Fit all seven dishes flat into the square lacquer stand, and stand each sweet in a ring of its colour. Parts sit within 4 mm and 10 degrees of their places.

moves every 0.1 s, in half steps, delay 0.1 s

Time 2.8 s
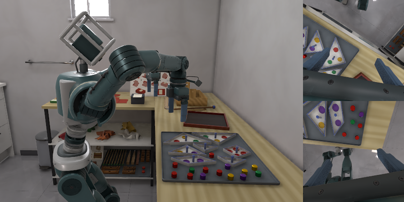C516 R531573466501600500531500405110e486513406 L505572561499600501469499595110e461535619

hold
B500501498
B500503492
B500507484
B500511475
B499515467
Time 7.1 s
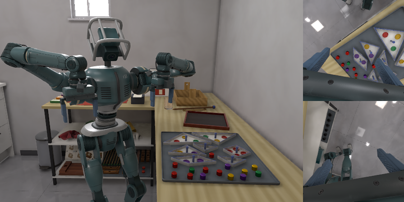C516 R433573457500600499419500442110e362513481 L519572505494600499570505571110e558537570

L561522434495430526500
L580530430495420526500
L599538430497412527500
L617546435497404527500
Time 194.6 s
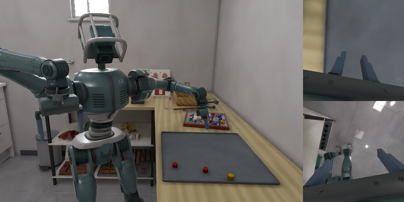C516 R431573415500600499417500444110e360513441 L588623552523597497485500401036e538568619

L472500395501502510500
L472500395501502510500
L472500395501502510500
L474498393501502510500
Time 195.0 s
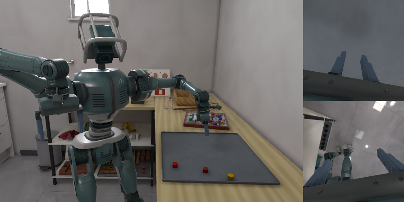C516 R431573415500600499417500444110e360513441 L582623526516599498483501401036e554561603

L474498393502502508500
L472500395502502508500
L472500395501504510500e538466396
L472498395499504509500
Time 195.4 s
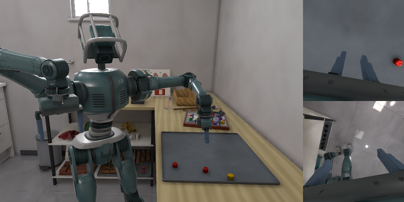C516 R431574415500600499417500444110e360513441 L576623504509600499481501402036e565554581

L475498394500502507500
L472504395502502508500
L474510396502502508500
L474526403502502508500
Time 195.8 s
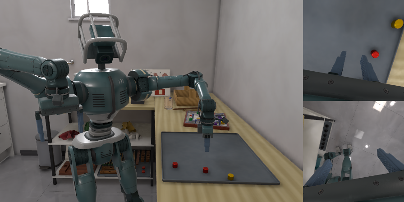C516 R431573415500600499417500444110e360513441 L571624484504600500480501402036e568550557

L477542414500502507500
L484550443500500504500
L494546472499500502500
L500528493
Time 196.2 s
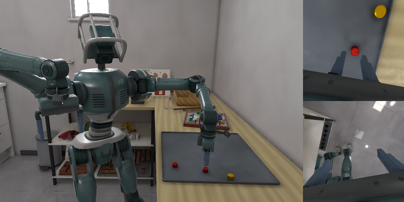C516 R431574415500600499417500444110e360513441 L567634471500600501480501402036e566555542

L500510500
Le500496500
hold
hold
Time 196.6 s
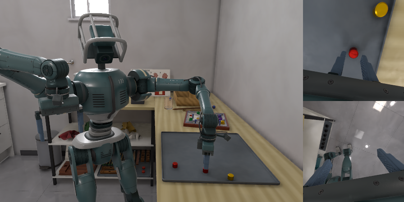C516 R431573415500600499417500444110e360513441 L567634471500600501480501402036e566555541

L500504500500500500497
L502508501500500500496
L502514501
L500514500500500500497
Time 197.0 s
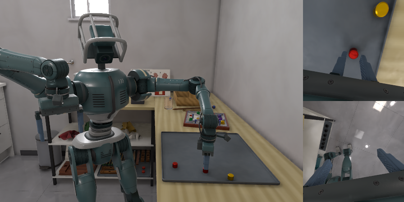C516 R431574415500600499417500444110e360513441 L567636471500600501480501402029e566556541

L500512500
L500508500500500500497
hold
L500502500500500500497
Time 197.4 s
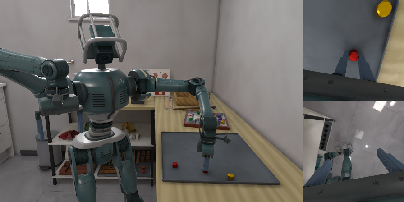C516 R431574415500600499417500444110e360513441 L567638471500600501480501402026e566556541

hold
L500500500
L500496500
L500476500
L501452506
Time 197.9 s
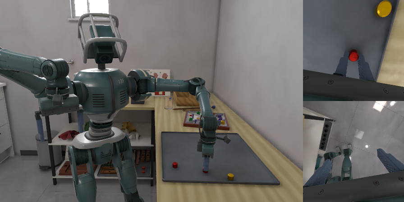C516 R431574415500600500417500444110e360513441 L567636471500600501480501402024e566556541

L505432525
L510424551
L514440578
L517462596e502484601
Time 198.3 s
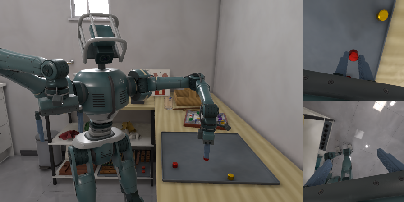C516 R431574415500600500417500444110e360513441 L569622481500600500480500402024e568550554

L519484605
L519494607
L520500610
L521502608
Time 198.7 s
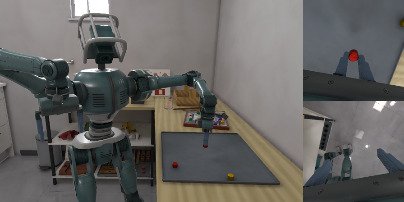C516 R431573415500600500417500444110e360513441 L574620507500600500480500402024e565552577

L521500608
L519500607500500500500
L519500607
L521500608
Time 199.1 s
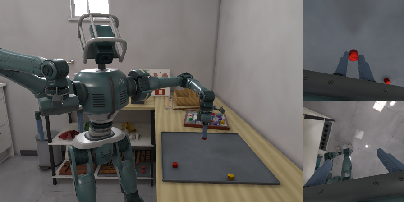C516 R431573415500600500417500444110e360513441 L578620527500600500480500402024e557559599

L521500608
L521502608e439536570
L519502607e438534560
L521500608e439530551
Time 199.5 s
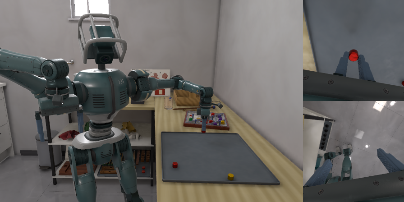C516 R431574415500600500417500444110e360513441 L582620550499600500480500402024e543567615

L521500608e437526547
L521502608e442522539
L519500607e445516534
L521500608e451512528
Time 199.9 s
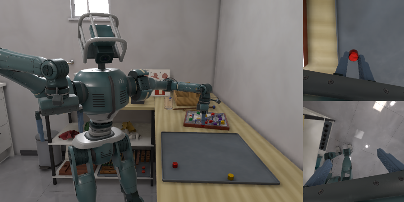C516 R431574415500600500417500444110e360513441 L586620573499600499480499402024e530571623

L521500608e457508522
L521500608e465504518
L520500610e470504514
L521502608e480502509
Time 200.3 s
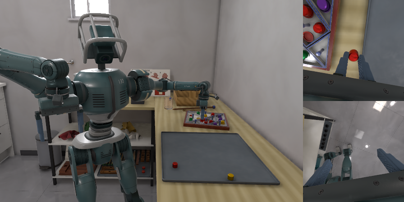C516 R431573415500600500417500444110e360513441 L591620599499600499480499402024e522573627

L521504608e486494507
L521510608e492494505
L518524602e499498502
L516540591503500499500e504506498
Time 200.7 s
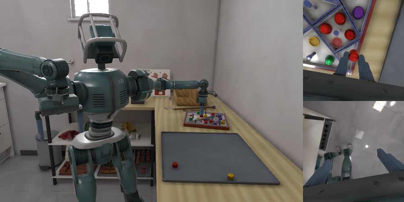C516 R431574415500600499417500444110e360513441 L594623619499600498480498402024e520572628

L511548561
L507546530
L504528509
L502510501
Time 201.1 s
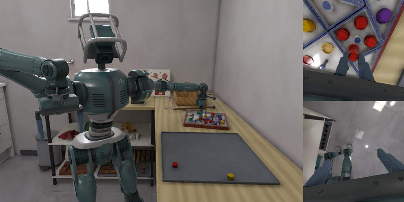C516 R431573415500600499417500444110e360513441 L596631627499600499480499402024e521574628

hold
hold
L500508500
L500518500
L500520500
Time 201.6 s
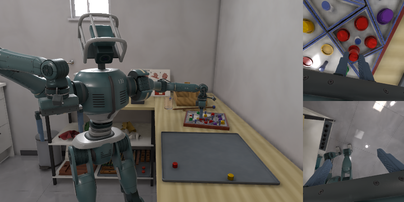C516 R431574415500600499417500444110e360513441 L596633627499600500480499402024e521574628

L501516498
L500512500
L500508500
L500504500
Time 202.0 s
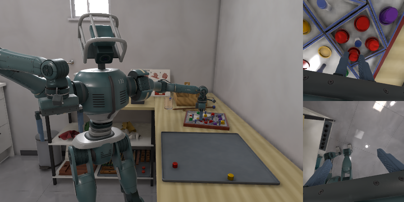C516 R431574415500600499417500444110e360513441 L596636627499600500480499402024e521575627

hold
hold
L500502500500500500505
hold
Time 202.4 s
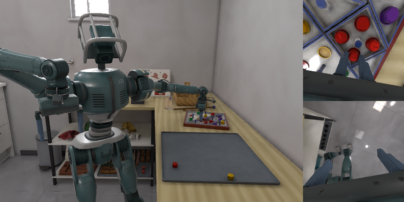C516 R431574415500600499417500444110e360513441 L596636627499600500480499402029e522575627

L500500500
hold
L499486497
L500464493
L498450470e498490503
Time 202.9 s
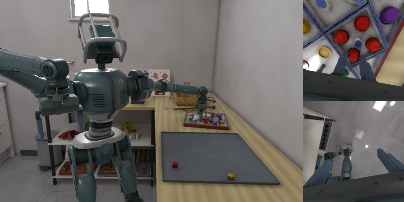C516 R431573415500600499417500444110e360513441 L596634627499600500480499402029e521574628

L498448432e503496499
L499460405e510502495
L499478390
L497492386497500501507
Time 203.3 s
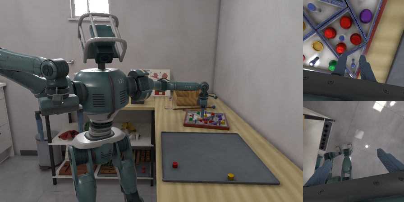C516 R431574415500600499417500444110e360513441 L596624609499600500480500402029e523573627

L495498385
L495500385e535496482
L497500386e545498474
L497500386e550492470
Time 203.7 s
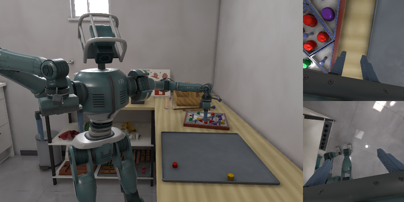C516 R431574415500600499417500444110e360513441 L595624588499600500480500402036e531572623

L497500386e552486467
L497500386e555482462
L497498386e561476453
L497498386e563468446
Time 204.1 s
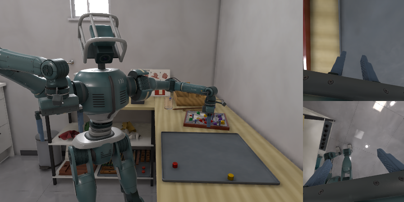C516 R431574415500600499417500444110e360513441 L594624563499600500480500402036e543568615

L497500386e563464438
L497500386
L497500386
L496498388
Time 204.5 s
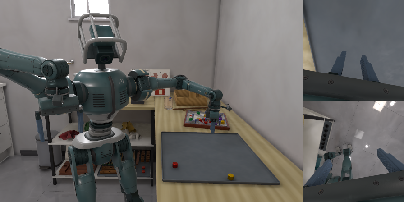C516 R431574415500600499417500444110e360513441 L594624539499600500480500402036e556560600

L496498388
L498498387e541460403
L498500387e535464397
L498498387
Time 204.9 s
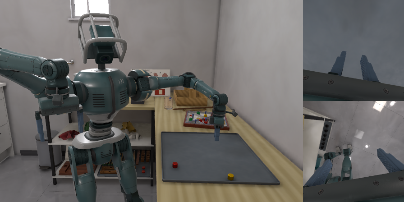C516 R431573415500600499417500444110e360513441 L593624515499600500480500402036e565552580

L496500388
L497498386
L497500386
L498502387
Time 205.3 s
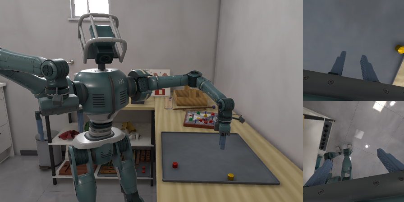C516 R431573415500600499417500444110e360513441 L592623491499600500480500402036e568550556

L498502387500500500500
L497512389
L499528395
L498542418
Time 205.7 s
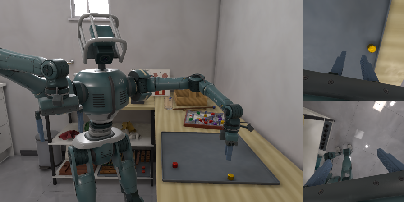C516 R431573415500600499417500444110e360513441 L591626464499600501480500402036e563554531

L500550452
L503540481
hold
L500504500
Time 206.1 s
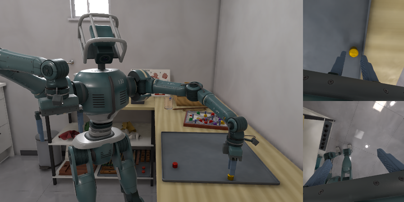C516 R431573415500600499417500444110e360513441 L591634457499600500480500402036e559560522

L499500502
hold
L502502501500500500497
L502508501500500500496
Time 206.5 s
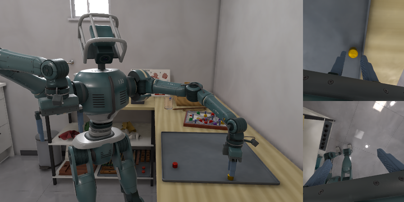C516 R431573415500600499417500444110e360513441 L591634458499600500480500402036e559560523

L500512500
L500516500501500498497
L500516500
L500512500500500500497
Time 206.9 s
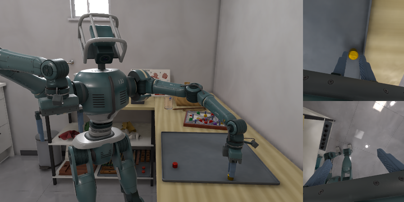C516 R431574415500600499417500444110e360513441 L591637458500600501480501402029e559562522

L500506500
L500502500500500500497
hold
hold
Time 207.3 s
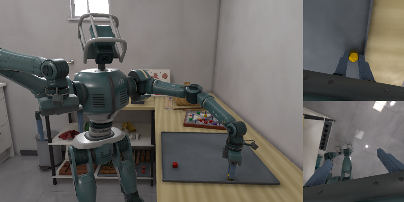C516 R431573415500600499417500444110e360513441 L591638458500600501480500402024e559562522

L499476502
L500450507
L501428529
L502424556e527442572
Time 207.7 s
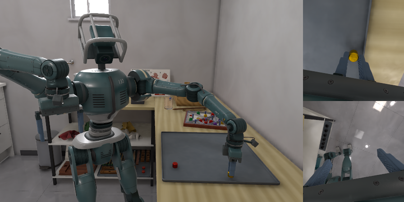C516 R431574415500600500417500444110e360513441 L591631459500600501480501402024e561556526

L504440583499500502500e530448598
L501464603
L502484613
L503494614
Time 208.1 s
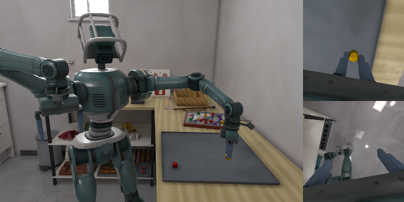C516 R431574415500600500417500444110e360513441 L592620480500600500480500402024e567548549

L503500614
L502502613
L503502611
L504500612
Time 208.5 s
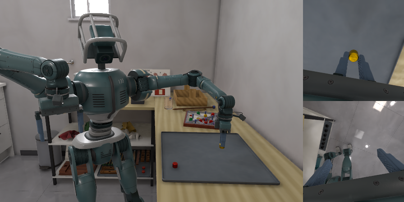C516 R431574415500600500417500444110e360513441 L592620501500600500480500402024e566550573

L503500614
L503500614
L503500614500500500500
L503500611
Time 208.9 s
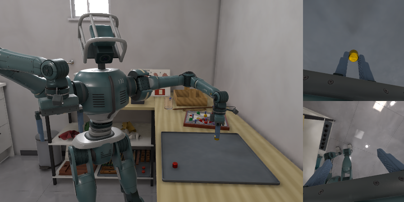C516 R431574415500600500417500444110e360513441 L593620529500600500480499402024e559557595

L503500611
L504502612e442548572
L505502615
L502502613
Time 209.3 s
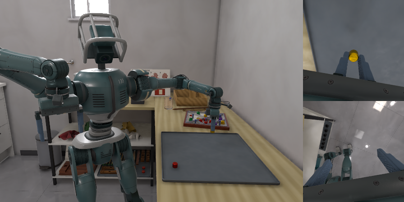C516 R431573415500600500417500444110e360513441 L594620550499600499480499402024e546567611

L503500614
L504500612e443530542
L504500612e444530535
L504500612
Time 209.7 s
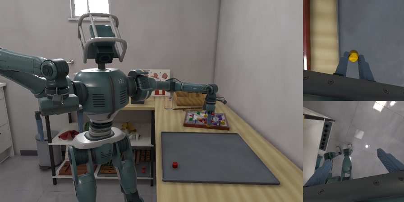C516 R431574415500600500417500444110e360513441 L594620577499600499480499402024e534574621

L503500614
L503500614e457510522
L503500614e465506518
L504500612e471500515
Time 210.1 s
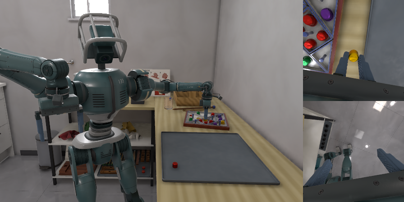C516 R431574415500600500417500444110e360513441 L595620598499600499480498402024e525576626

L503500614e478494512
L503502614503500499500e485492509
L505504615e492492505
L504508612e499494502
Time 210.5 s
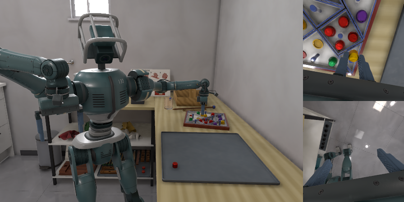C516 R431573415500600499417500444110e360513441 L596621622499600499480499402024e522574627

L503524606e506494499
L502538596e513498494
L503548566e513506491
L504548531
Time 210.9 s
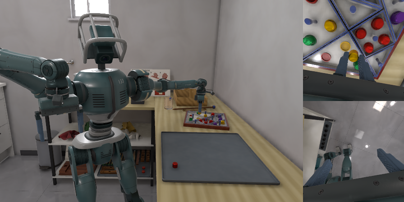C516 R431573415500600499417500444110e360513441 L596626643499600498480498402024e524574626

L504530509
L502510501
hold
hold
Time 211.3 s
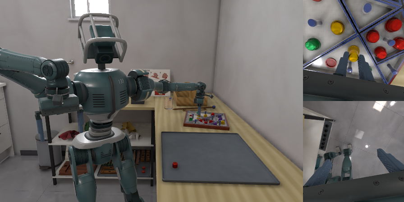C516 R431574415500600500417500444110e360513441 L596632646499600499480499402024e524575626

L500508500
L500518500
L500520500
L500516500
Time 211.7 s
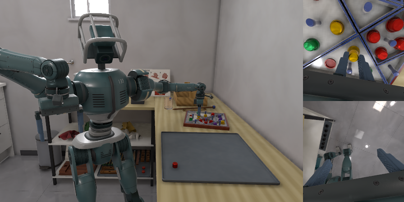C516 R431573415500600499417500444110e360513441 L596634646499600499480499402024e524576626

L500512500
L500508500
L500506500
L500502500
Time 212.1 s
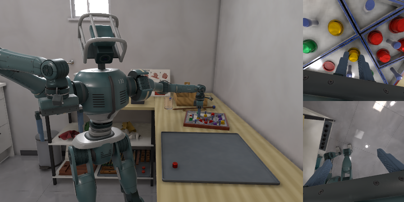C516 R431573415500600499417500444110e360513441 L596637646499600499480499402024e525576625

hold
hold
L500502500500500500505
hold
hold
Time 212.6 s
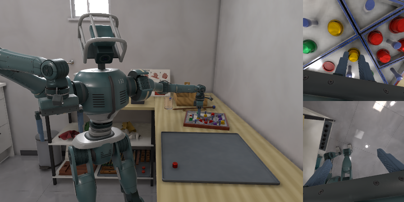C516 R431574415500600499417500444110e360513441 L596637646499600499480499402029e525577625

hold
L499486497
L500464493
L501448469e493490507
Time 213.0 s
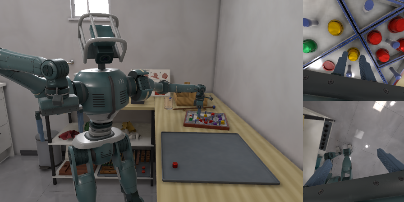C516 R431573415500600499417500444110e360513441 L596632644499600499480499402029e524575626

L503448433e484496506
L501460406e487502506
L498476392e492506502
L495490385500500500507e498508499
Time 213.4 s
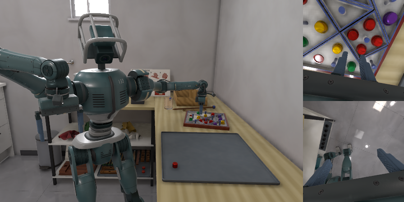C516 R431574415500600500417500444110e360513441 L596625628499600500480500402029e522575627

L493498384e502508497
L489500384497500501500e509510494
L486500384e515508491
L485500386e518504490
